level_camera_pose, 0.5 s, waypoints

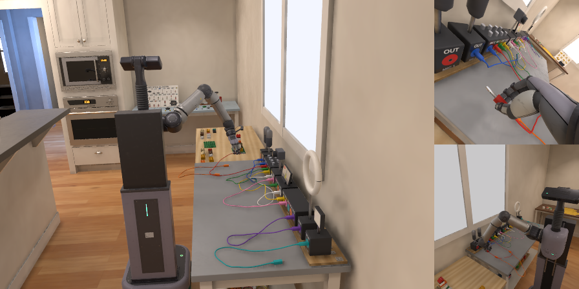R 107 703 2117, 19 98 1, 10 0 -100, 8, tips 14 30 104, 17 52 106, 4 51 105, -10 46 102. Base. Camera 1582, -1 29 96, 100 4 0
R527676779519598501510500400008t500500500i500500500m500500500r500500500 B500500500

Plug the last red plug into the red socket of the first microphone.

R545681778520598503516500401000t501519492i499487495m500494498r500498499
